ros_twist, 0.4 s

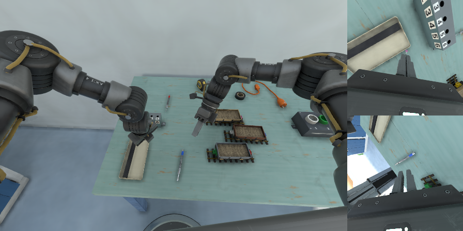R 466 -139 954, -41 42 -81, 64 -50 -58, 9. L 500 72 898, 29 -3 -96, 61 -77 21, 1. Base. Head -6 50. Camera 127 -8 1485, 64 -7 -76, -11 -99 0

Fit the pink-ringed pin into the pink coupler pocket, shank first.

right_twist: {linear: {x: 0.024, y: 0.080, z: 0.000}, angular: {x: 0.20, y: 0.39, z: -0.37}}
right_gripper: {position: 0.009}
left_twist: {linear: {x: -0.023, y: -0.050, z: 0.014}, angular: {x: -0.12, y: -0.28, z: -0.68}}
left_gripper: {position: 0.000}
cmd_vel: {linear: {x: 0.000, y: 0.000}, angular: {z: 0.000}}
head: {pan: 0.00, tilt: 0.00}
